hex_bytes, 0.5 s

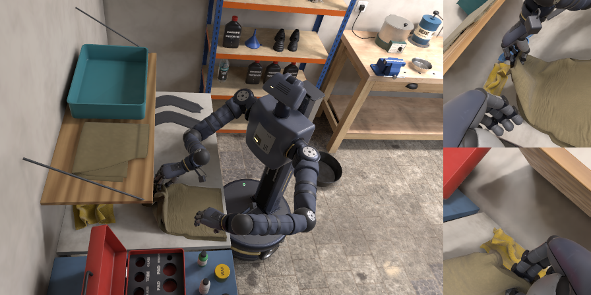R -92 1270 909, -36 92 -13, -87 -39 -30, 2, tips 16 42 122, 22 59 125, 5 59 125, -13 54 122, -27 56 109. L 112 1201 698, -11 99 9, 77 14 -62, 50, tips 15 -15 124, 21 -79 125, 4 -79 125, -12 -80 122, -28 -81 109. Base. Camera 2204, 10 73 68, 99 -13 0

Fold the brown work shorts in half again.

89E5E360C86F8247D1FFF8008008008008008008008008008008008008008008008008008008008008007A6800800800800800800800800800800800800800800800800800800
